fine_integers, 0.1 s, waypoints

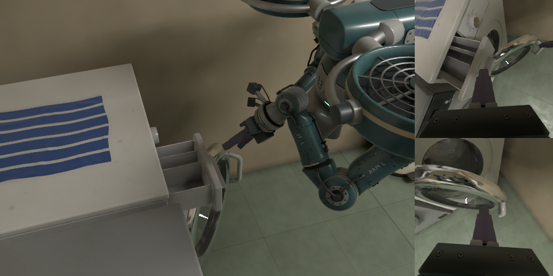R 235 -275 633, 55 -20 -81, -54 -83 -16, 0. L 356 -58 857, 52 -38 -77, -83 -46 -33, 0. Camera 610 690 1595, -19 -72 -67, -96 28 -2
23498,-27491,63296,28214,-9139,9566,0,35642,-5792,85698,24334,-16224,10573,0

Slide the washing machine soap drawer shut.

23490,-27486,60131,28234,-9157,9522,0,35633,-5795,82534,24336,-16223,10564,0
